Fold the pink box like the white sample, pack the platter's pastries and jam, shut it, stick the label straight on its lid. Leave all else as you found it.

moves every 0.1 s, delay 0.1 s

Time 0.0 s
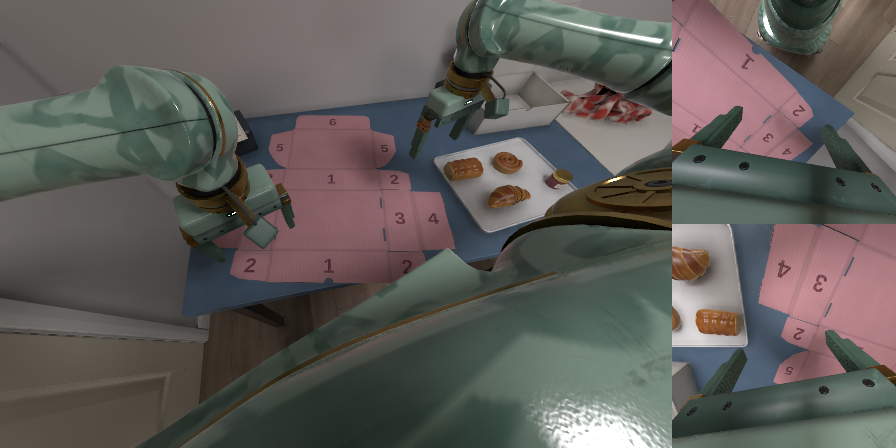C561 R555591350500600499415500448110e615537310 L467587289500600499414500449110e400531261 E469561

hold
R500497499 L500497499e501491499
R500492499e500495499 L500492499e503473497
R500485499e500490499 L501485499e505459494
R501479499e500486498 L501479499e507454492
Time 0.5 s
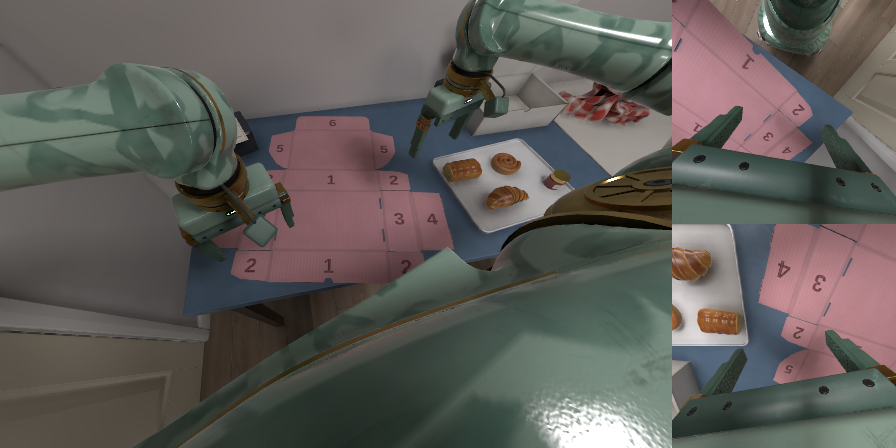C561 R555590350500600499415500448110e615538310 L466587290500600499414499449110e401528261 E469561

R501473499501500500500e500483498 L501474499e508452491
R500470499e499482499 L500470499e508452491
R500472500e499482500 L500472499e507458491
R500480500e499486500 L500480499e505471494
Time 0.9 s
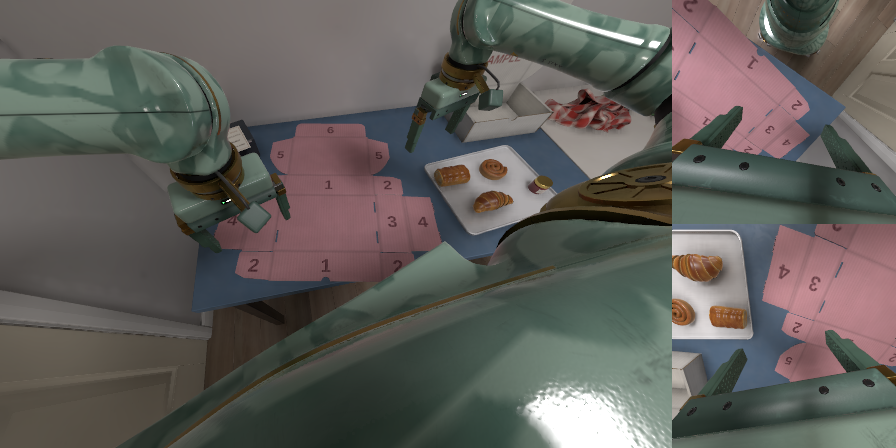C561 R553589354500600500415500448110e613541314 L464585293500600500414500449110e402518261 E469561

R499484500e499489500 L500484499500500500500e504478496
R500484500e499487499 L500483500e504477496
R500480499e499483499 L500480500e505473495
R500478499e499481499 L500478499e506471495
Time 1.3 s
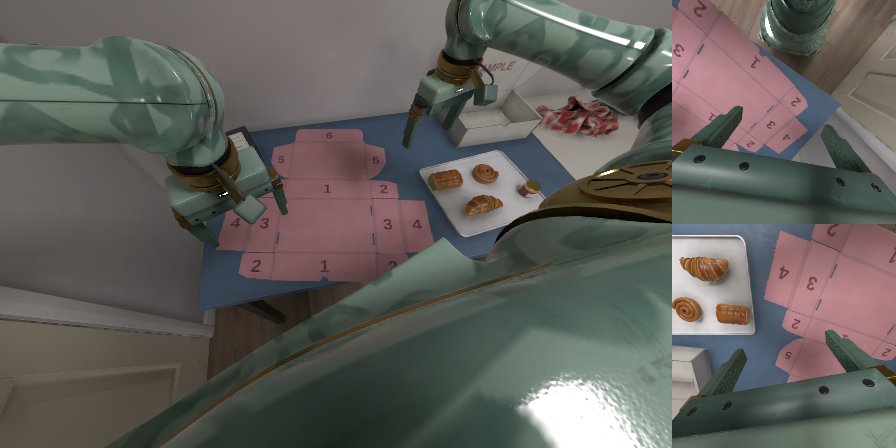C561 R552589356500600500415500448110e611543316 L463586295500600500414500449110e403514261 E469561

R500478500e499480499 L500477500e506470495
R500477500e499480499 L500478500e506469495
R500479500e499480500 L500480500e506470496
R500485499e499480500 L500484500e506475497
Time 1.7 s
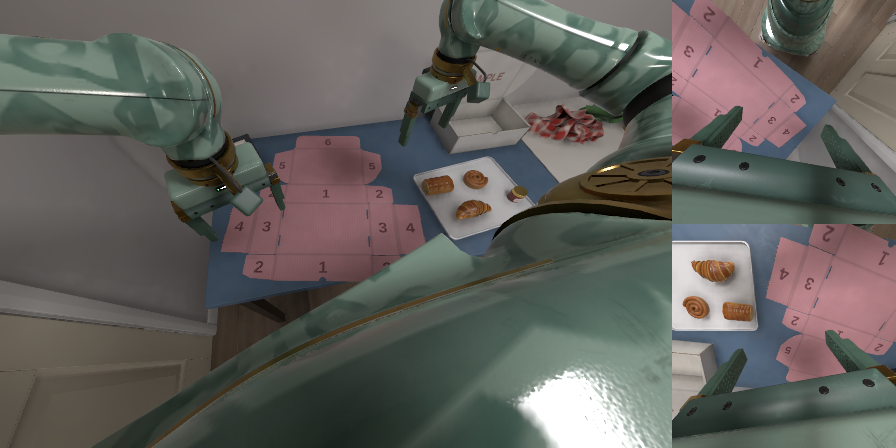C561 R550589359500600500415500448110e609545318 L461586298500600500414500449110e403511261 E469561

R499491500499500500500e499487500 L500491500e505482499
Le503490499
R500500500
hold
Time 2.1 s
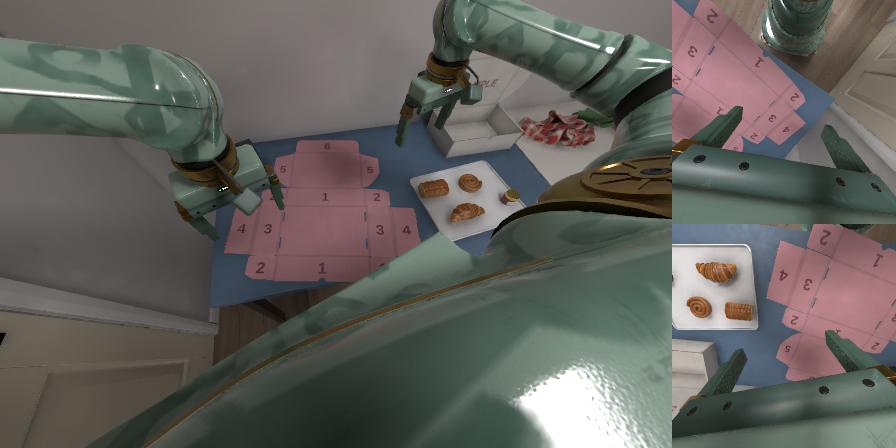C561 R549592360500600499415500448110e607544319 L461588299500600500414500449110e405507262 E469561

hold
hold
B500501497
B500502488
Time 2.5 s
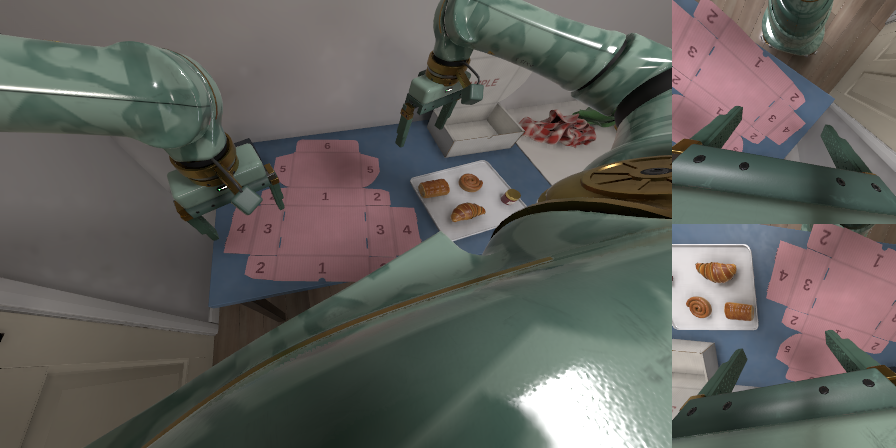C561 R549591360500600499415500448110e608545319 L461588299500600500414500449110e405507261 E469561

B500505474
B500508460
B500510448
B500512438
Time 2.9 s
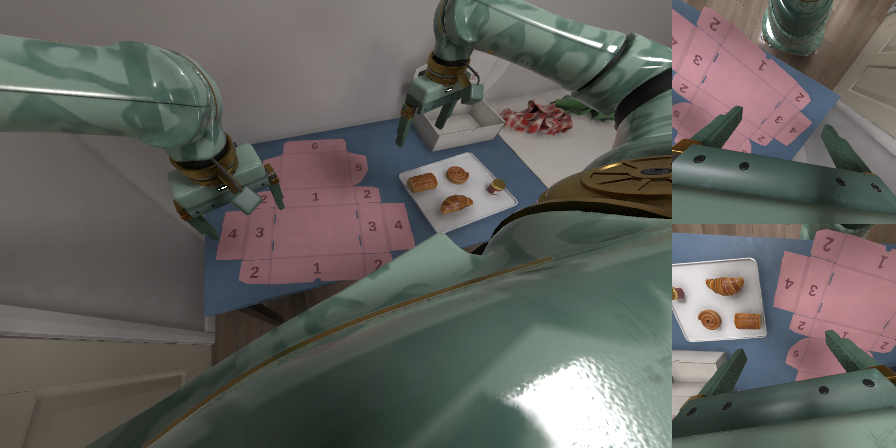C561 R549591360500600499415500448110e606545321 L461588299500600500414500449110e405507259 E469561

B500514431
B500514427
B500514427
B500514429
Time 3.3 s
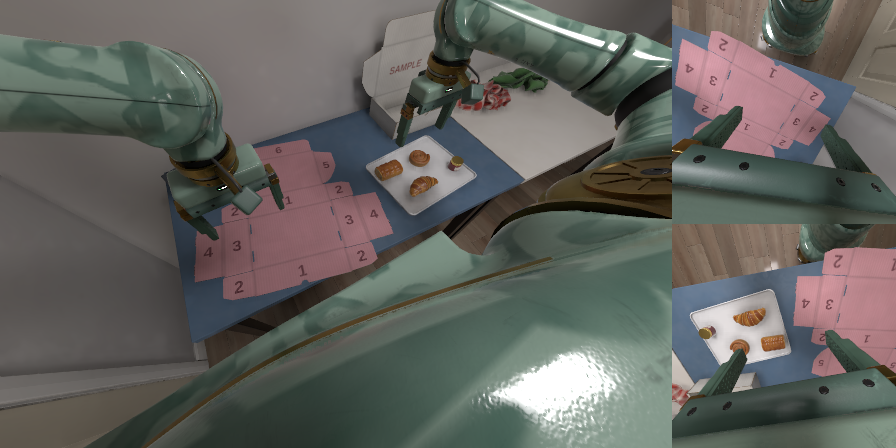C561 R549591360500600499415500448110e606544322 L461588299500600500414500449110e405507259 E469561

B500513434
B500511442
B499509453
B499507466
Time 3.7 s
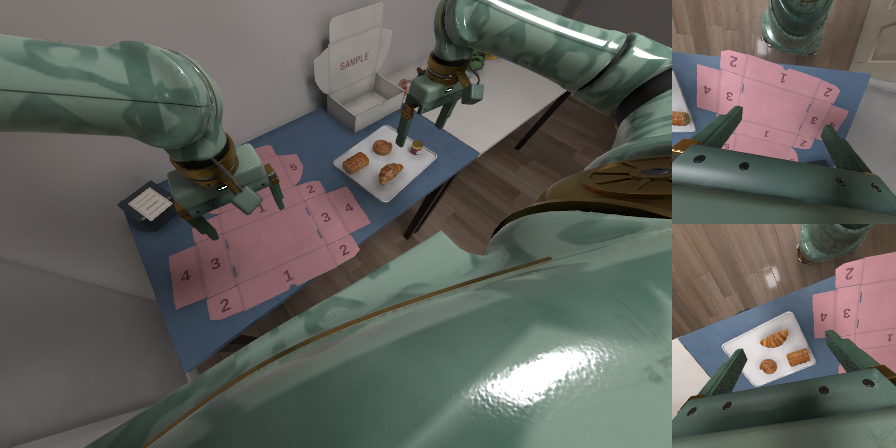C561 R549591360500600499415500448110e606544321 L461588299500600500414500449110e405507260 E469561

B500504480
hold
hold
hold
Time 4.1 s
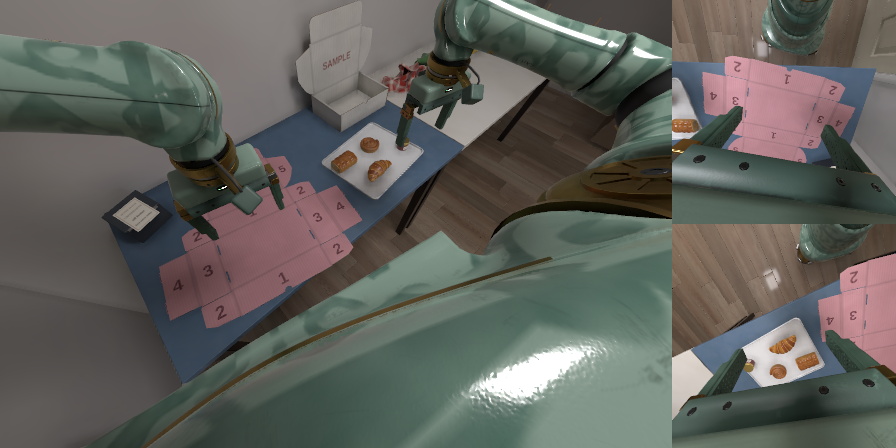C561 R549591360500600499415500448110e608544319 L461588299500600500414500449110e405507261 E469561

hold
hold
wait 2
E505499
E526495
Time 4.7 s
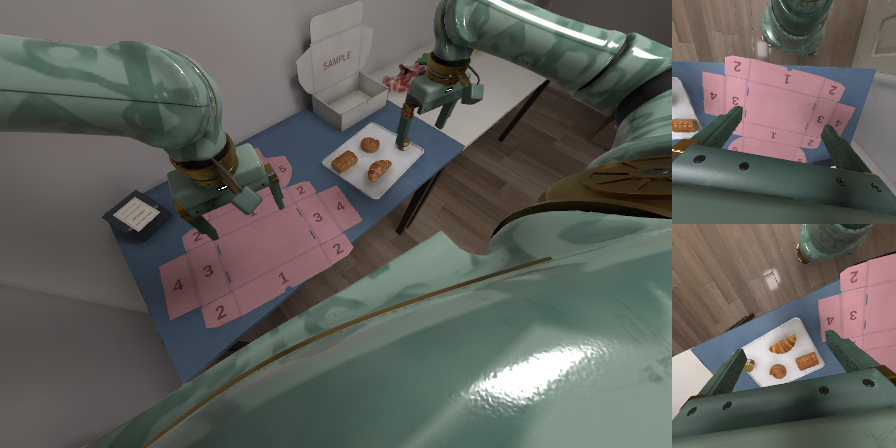C561 R549591360500600499415500448110e608544319 L461588299500600500414500449110e405507261 E469561

E557490
E587484
E601482
E593483
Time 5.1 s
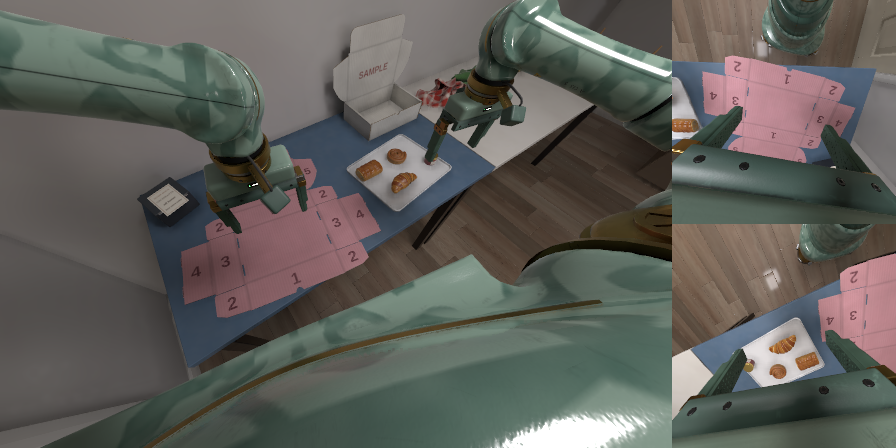C559 R572592348500600499406500465110e622545297 L474588305500600500406500466110e412508278 E480559

E566488
hold
hold
hold
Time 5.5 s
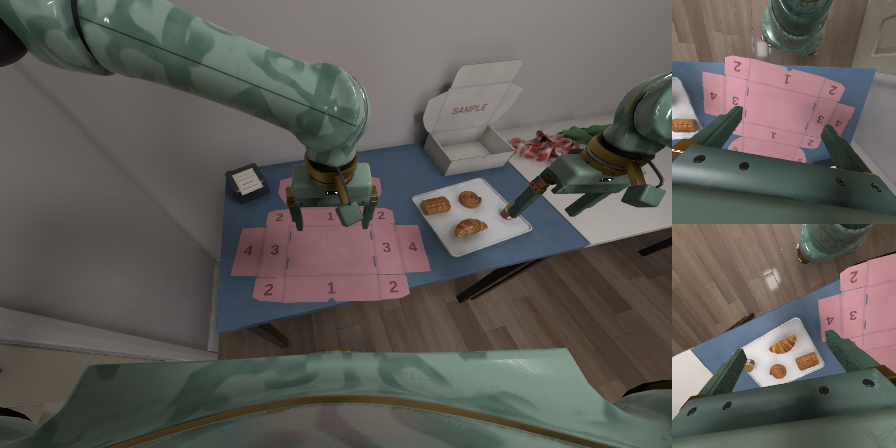C555 R605593317500600499400500497110e636546253 L499589309500600500400500498110e432509303 E499555

hold
hold
hold
R478512497502488502500 L489518507503517497492
R457524495505476504500 L479536515506534494484
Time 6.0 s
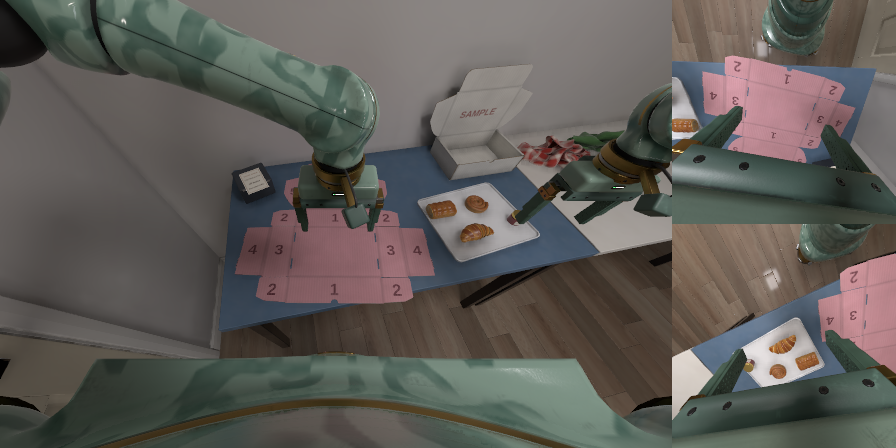C555 R607593316500600499400500499110e636546251 L500590309500600500400500500110e433509305 E500555

R446528495505470505500 L473544518507541492500
R446527495505470505500 L474543518508541492492
R447528493506471506500 L475542517508541493500
R449528493506471506500 L476542516508541493492
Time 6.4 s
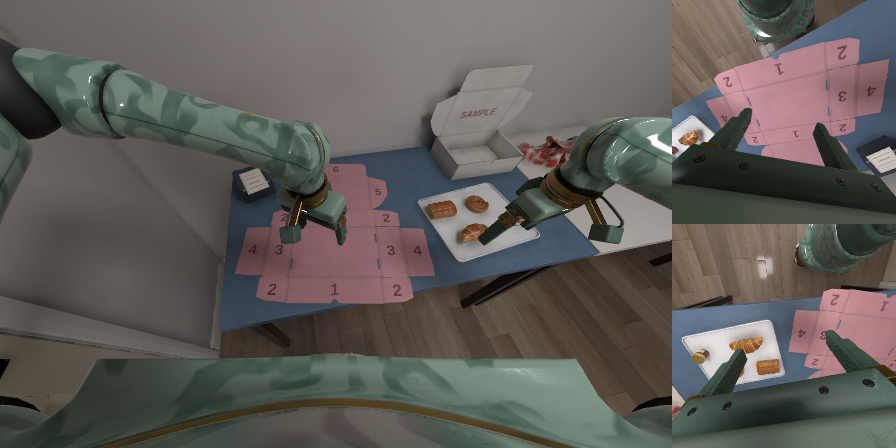C555 R587604313492600504409495460110e635554253 L491607315512599506416507553086e416529306 E500555

R448528493505470506500 L476542516508541493500
R447528493505471505500 L474543516508542493492
R448528493506471505500 L474542515508542492500
R448528492506471506500 L476539513508539493500
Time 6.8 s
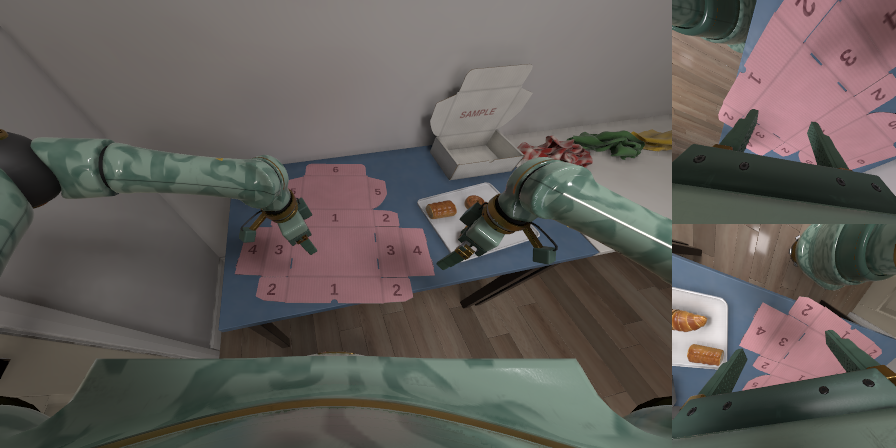C555 R564617310482598506435493424110e628567259 L480625322527596505463506593070e400548299 E500555

R448528492505471506500e471540508 L486524508505524495500
R449528492505471505500 L495508503502509498500
R449528492506471505500 L500500501
R452526492506473505500
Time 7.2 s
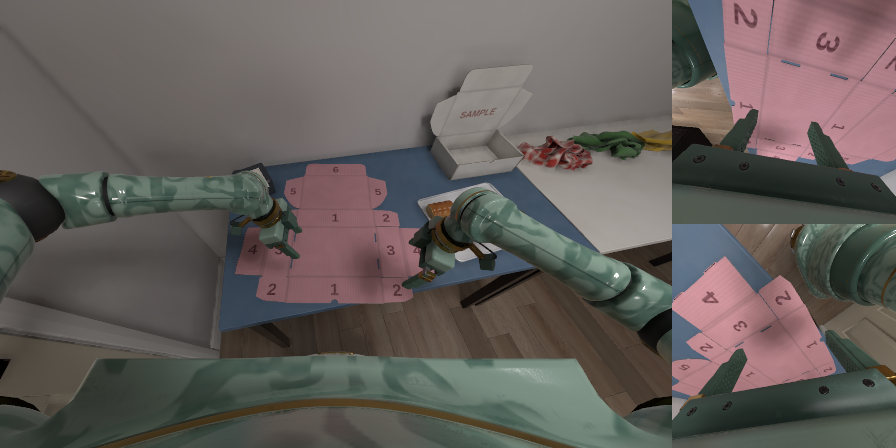C555 R542629307471596503474495403110e616584263 L473636326535594500500501600070e396557294 E500555

R470516495503483504500
R490505498
hold
hold
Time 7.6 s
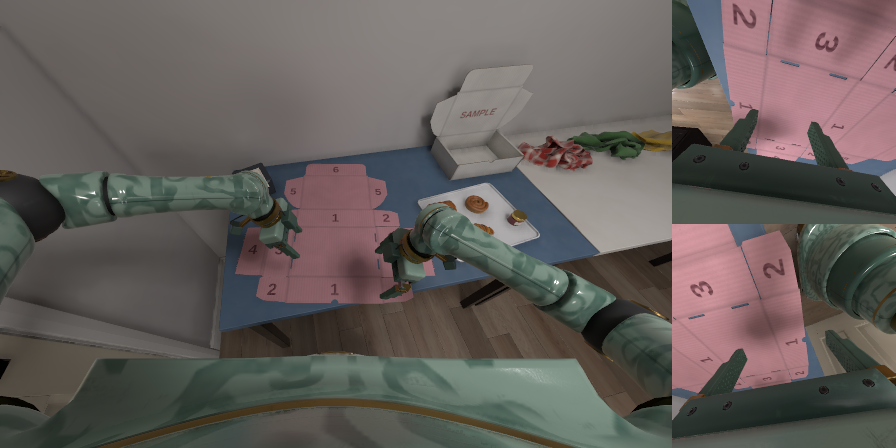C555 R528636305465594499501500400110e607592265 L473636326535594500500500600070e396557294 E500555

hold
hold
Le499504498
Le497517492
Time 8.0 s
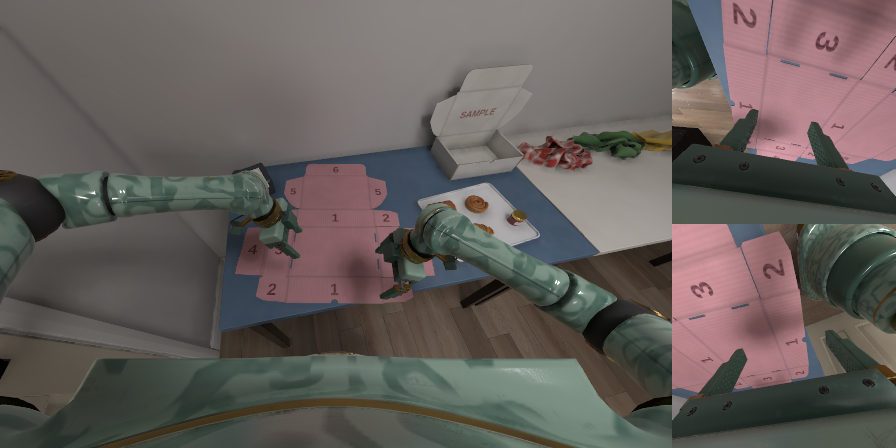C555 R528636305465594500500500400110e607592265 L473636326534594500500500600070e396557294 E500555

Le497528487
Le498531485
Le500531484
L499500500e503531484
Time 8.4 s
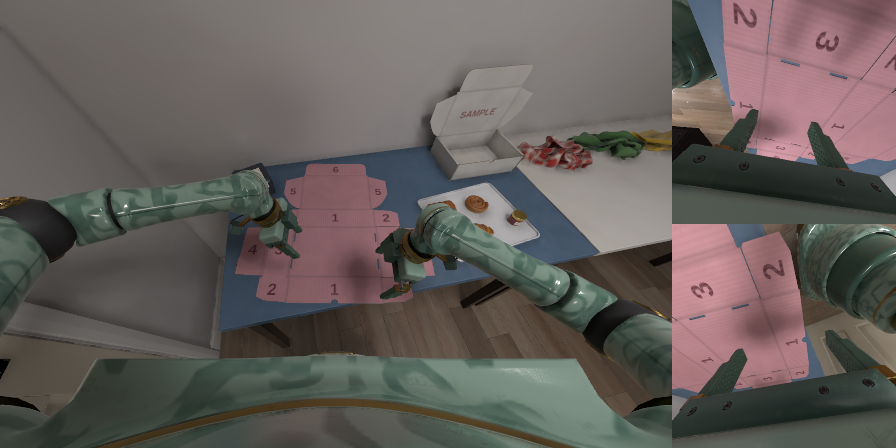C555 R529636305465594500500500400110e607592265 L473636326534594500500500600070e395566289 E500555

Le506531484
Le508531483
Le511531483
Le514530483
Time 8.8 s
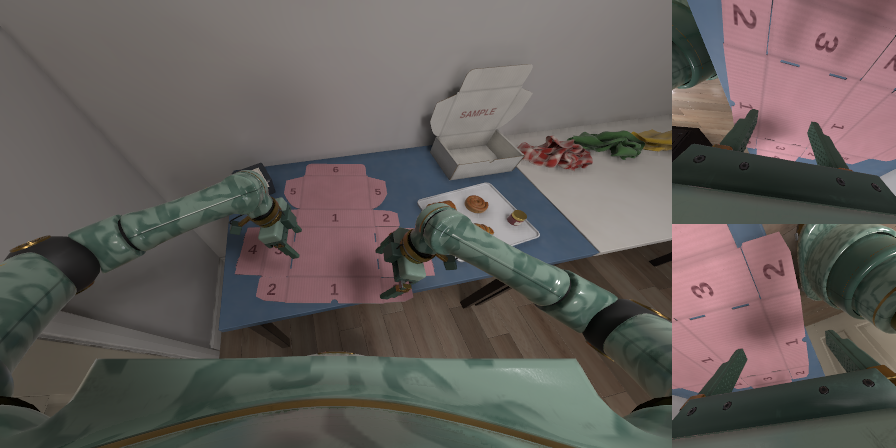C555 R529636305465594500500500400110e607592265 L473636326534594500500500600070e397580282 E500555

L500500500e517530482
Le520529482
Le523529482
L499500499e520522486
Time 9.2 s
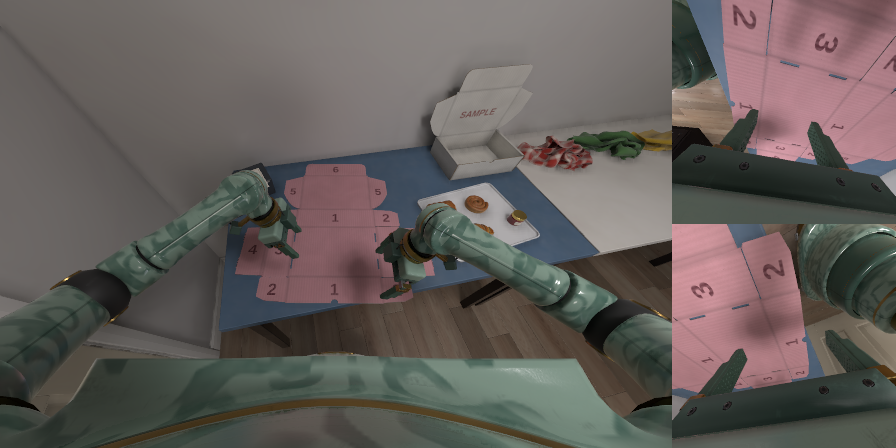C555 R529636305465594500500500400110e607592265 L473636326535594500500500600070e404593275 E500555

hold
L500500500
hold
hold
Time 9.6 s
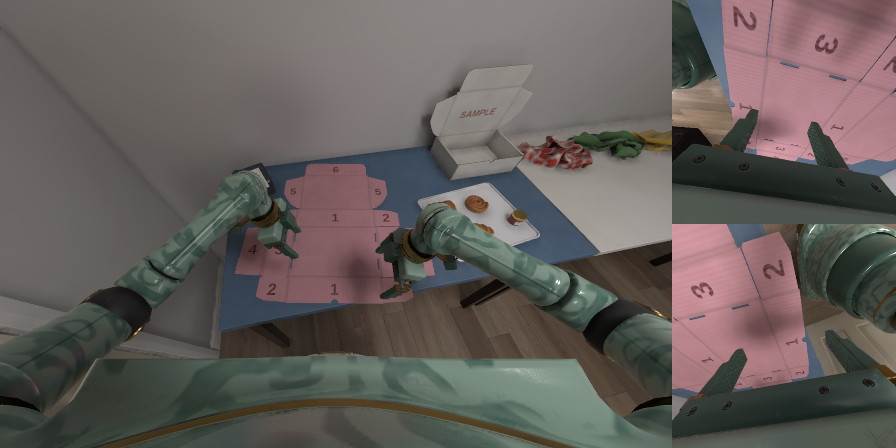C555 R529636305465594500500500400110e607592265 L473636326534594500500500600070e409598271 E500555

R493502496505500499500 L513508512500500498500
R485504493510500499500 L525517525500500496497
R482504492511500500500 L531521530500500496500
R482503492511500500500 L531521530501500496500
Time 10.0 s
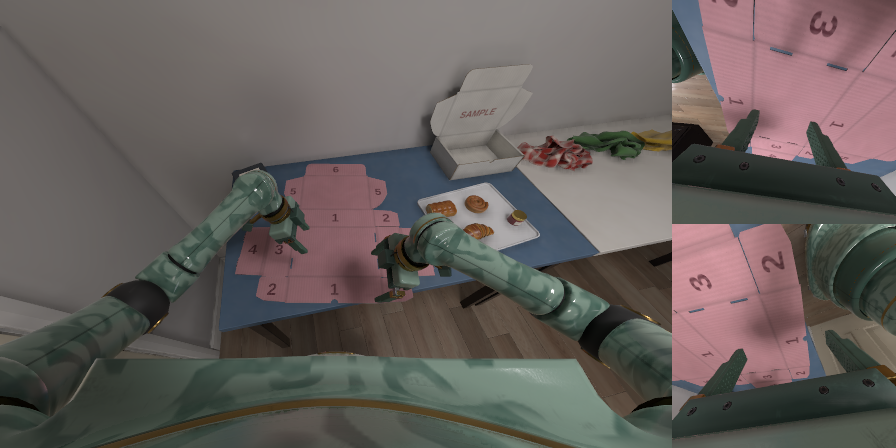C555 R525637303466594508500509400110e606594263 L480641333538593499500501600067e416599274 E500555

R482503492511500500500 L531521529501500495500
R482503492511500500500e487515485 L529523528501500495500
R482503492511500500500 L522530521501500495500
R483504492511500500500 L514536513501500496500
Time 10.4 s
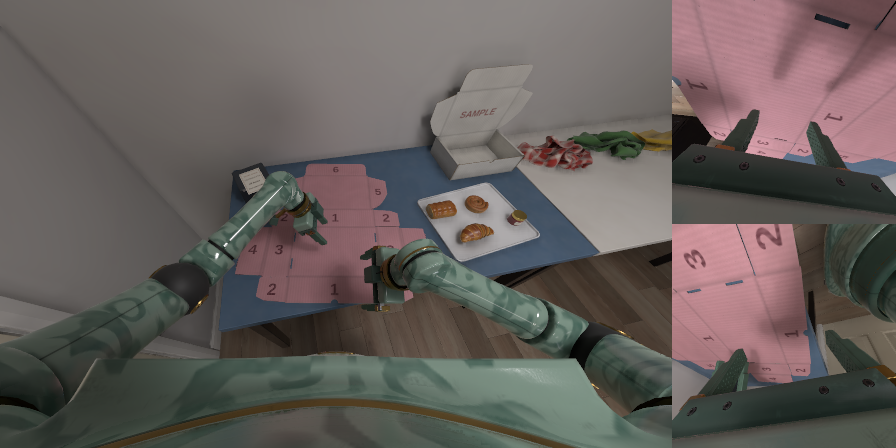C555 R517639300466591523500525403110e601600258 L492651345544590499501501600067e432597282 E500555

R484506492511501500500 L506530506501499497500
R486509494511501500500 L502520502
R491514497511500500500 L500514500
R497516500510500500500 L500511500
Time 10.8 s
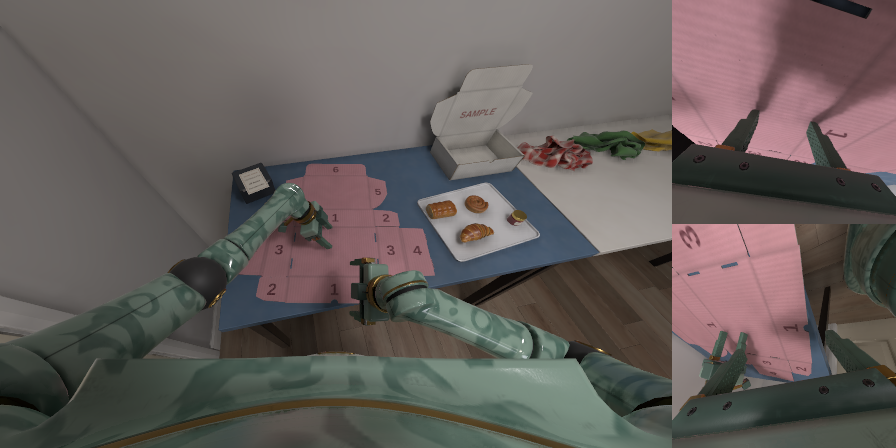C555 R510642297466586538499540408110e596605252 L495663347547588499500501600067e440596284 E500555

R500511501507500500500 L499508500
hold
hold
hold
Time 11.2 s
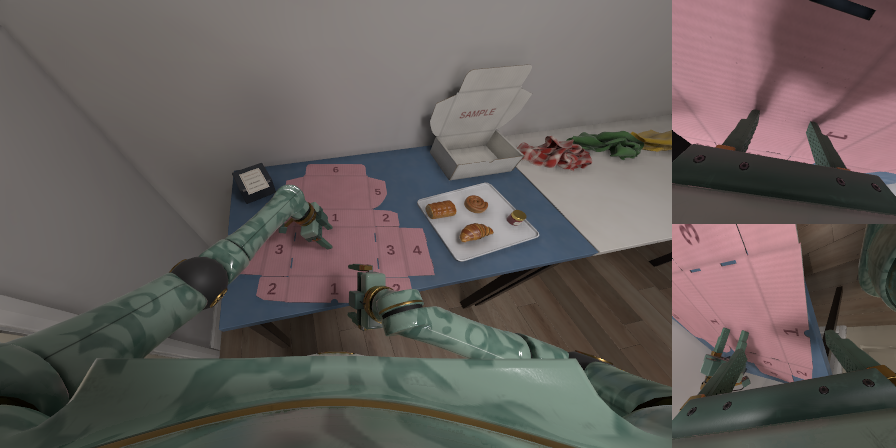C555 R510646298466583545500548412110e596606249 L494663348548588500500499600066e440596285 E500555

hold
hold
R500500502
hold
R501500502
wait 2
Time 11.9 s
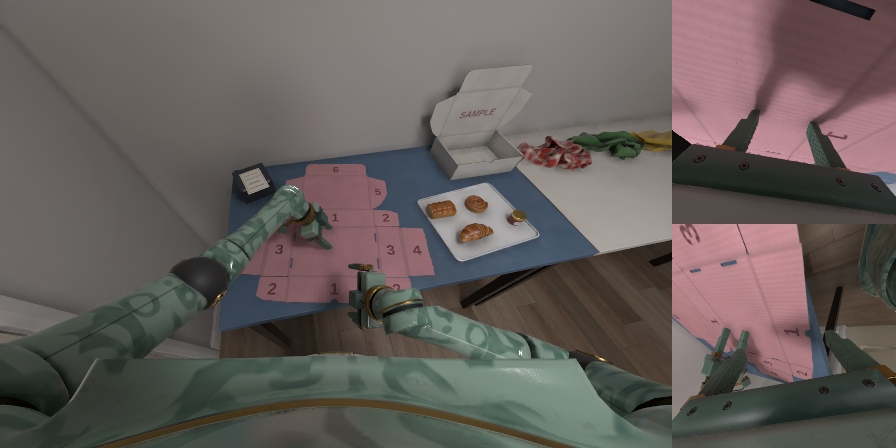C555 R510646298466583545500547412110e596606249 L494663348548588500500499600066e440596284 E500555

hold
R499509501 L500508489
R499518501 L501508481
R499513500 L501508482
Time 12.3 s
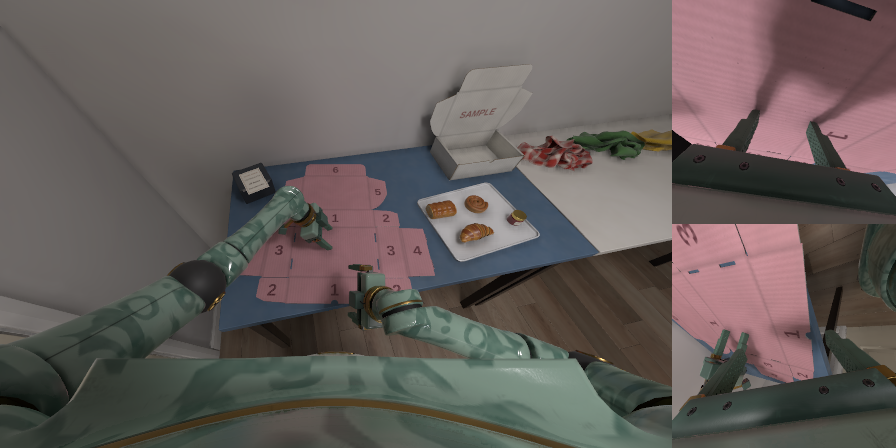C555 R510649298466583545500547412110e596606248 L495663346548588501500499600066e439597283 E500555

R500504499 L500508489
hold
L499508496499501501500
hold
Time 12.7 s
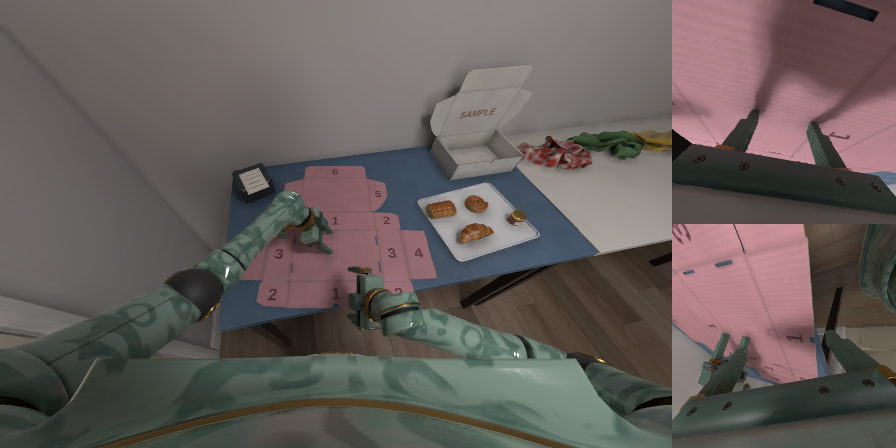C555 R510651298466583545499547412110e596606248 L495663343548588501500499600067e437599280 E500555

hold
hold
hold
R499500500
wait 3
R501513504496499500500
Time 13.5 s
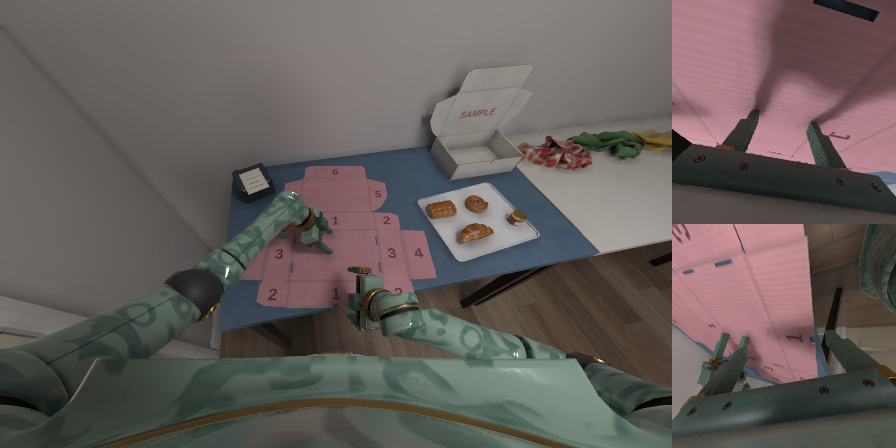C555 R510651298466583545500547412110e596606248 L495663343548588501500499600067e437599280 E500555

R501526508494499500500
R501527510496499500500
R500521509
R500511511
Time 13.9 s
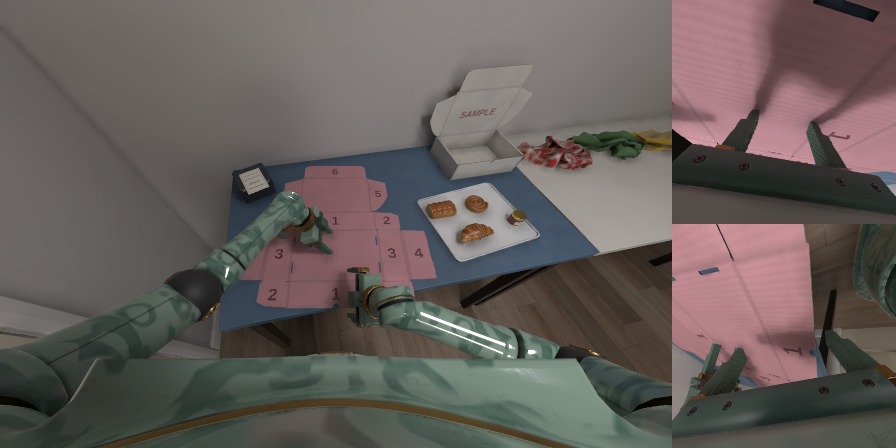C555 R510659300466585540501542409110e595606251 L495663343548588501500499600067e437600280 E500555

R500502512
R500490508
R500481504499500500500
R500478504497500500500
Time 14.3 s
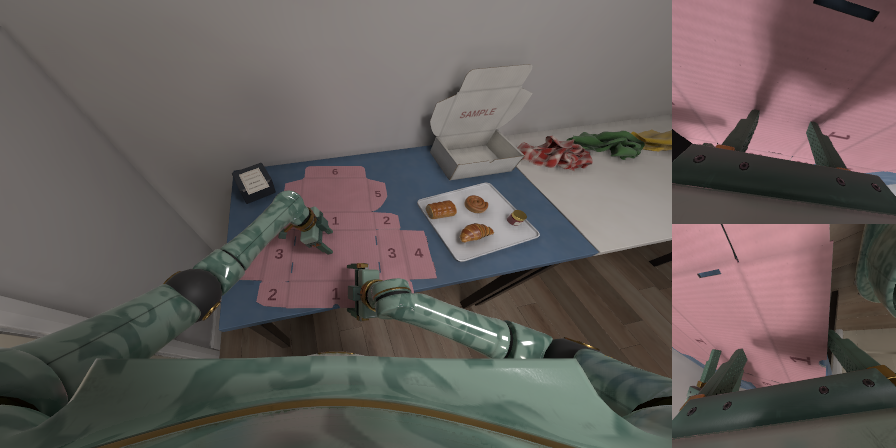C555 R510661304466585539501542409110e594605253 L495663343548588501500499600067e437600280 E500555

R500477508494500501496
R499478512492501501500
R499480516490501500489
R499484517487501500500
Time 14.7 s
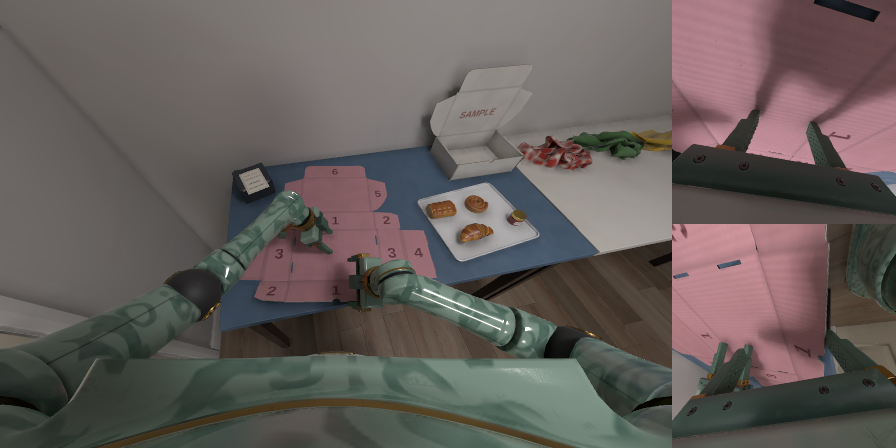C555 R510652306466588532501534406107e594603259 L495663343548588501500499600066e437599280 E500555

R500488519486501500500
R500491523486501501503
R500493527487500501495
R500497528492500500500
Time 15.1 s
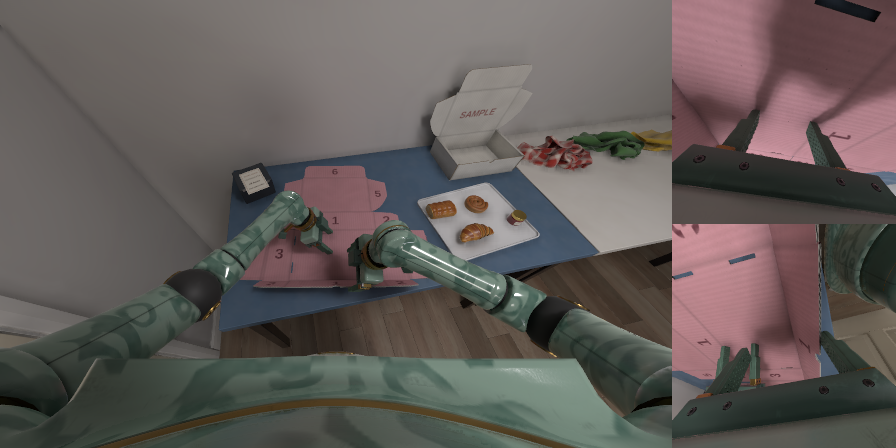C555 R510647313466593512501513401100e591599270 L495663343548588501500499600066e437600280 E500555

R500501527498501499485
R500504523
R500505521501501500487
R501509519
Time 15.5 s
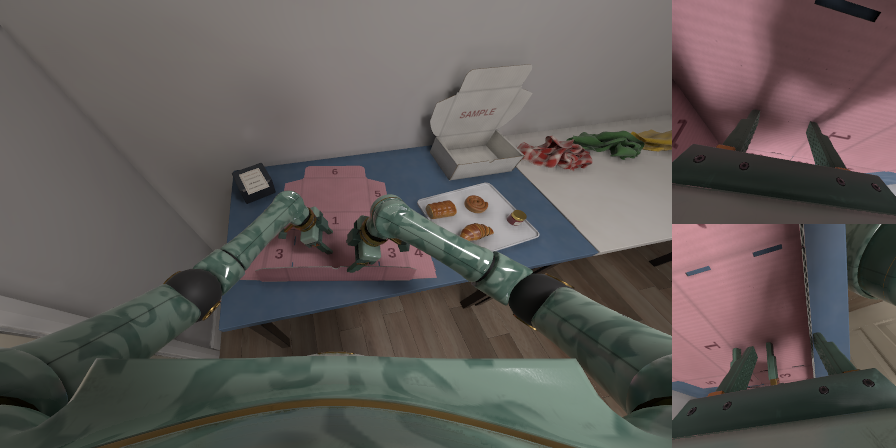C555 R510647323466594505501506400078e586597278 L495663343548588501500499600066e437599280 E500555

R501512516501500500493
R501514512
R500513508
R500509504
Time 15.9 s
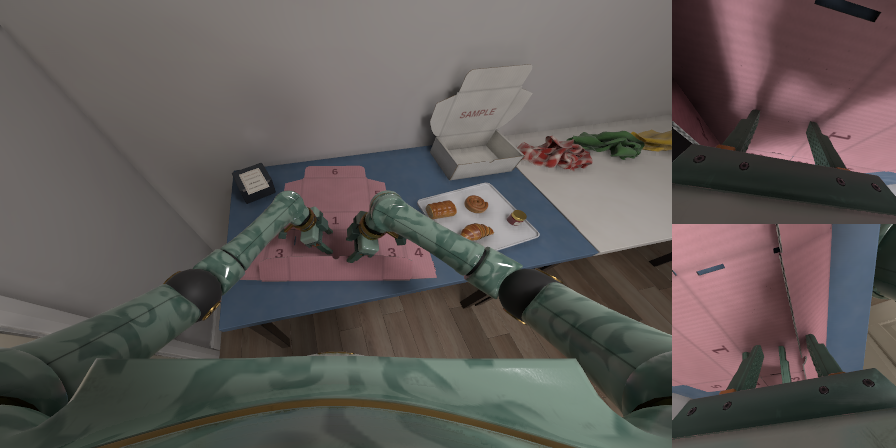C555 R510651330466594505501506400060e583596280 L495663343548588501500499600066e437600280 E500555

hold
hold
hold
hold
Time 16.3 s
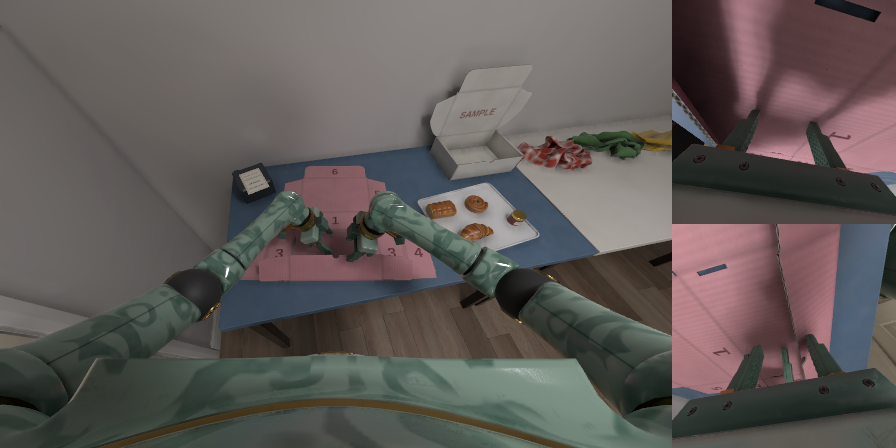C555 R510652331466594505501506400060e582597280 L495663343548588501500499600066e437599280 E500555

hold
hold
hold
hold
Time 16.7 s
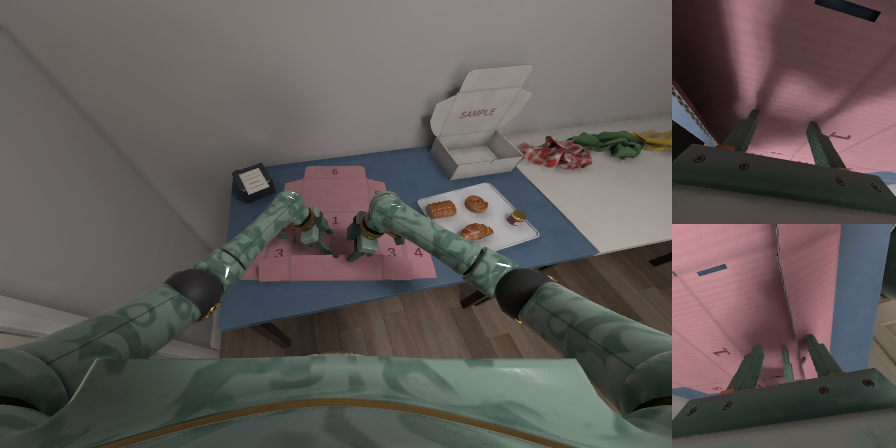C555 R510652331466594505501506400060e582597280 L495663343548588501500499600066e437599280 E500555

R500494493501500500510
R500485485501500500524
R500484478
R500488473500500500506
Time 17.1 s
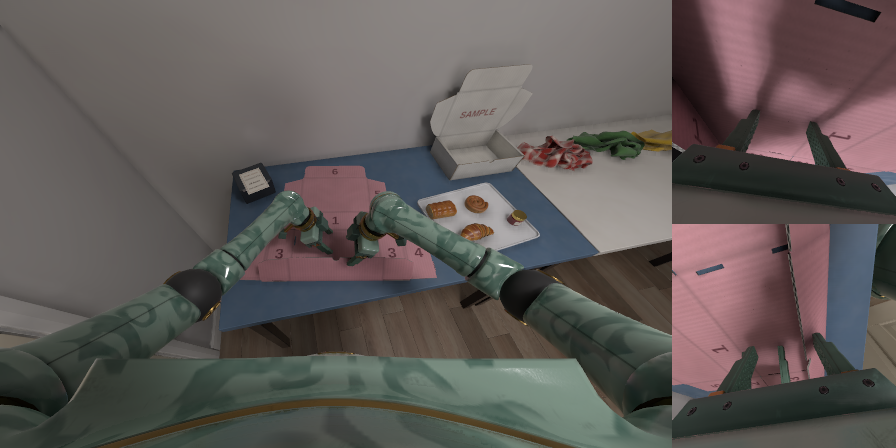C555 R510649328466594506501506400084e584596279 L495663343548588501500499600066e437600280 E500555

R500491470500500500500
R500491471
R500481482
R499470501499500501494
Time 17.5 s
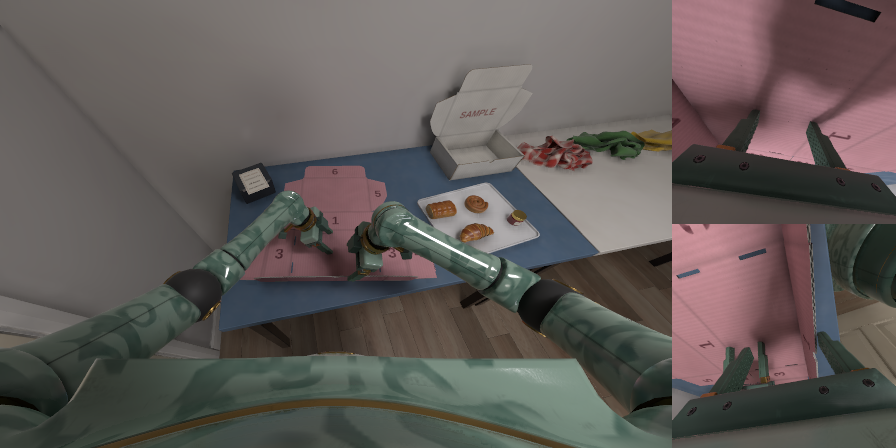C555 R510645316466594506501507400090e590597274 L495663343548588501500499600066e437600280 E500555

R493476533496499507500
R487493557493499513500e477494522 L499505497499500501506
R487517547494500511500 L497492499499496501500
R491537522498500505500 L493479502498490501507
